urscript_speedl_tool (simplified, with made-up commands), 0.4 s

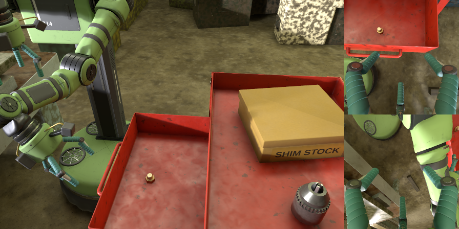R -419 359 649, 0 100 0, 99 0 -14, 102. L -257 539 462, 57 82 -8, 28 -29 -92, 102. Camera 1304, -2 62 79, 100 3 0

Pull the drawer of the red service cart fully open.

halt
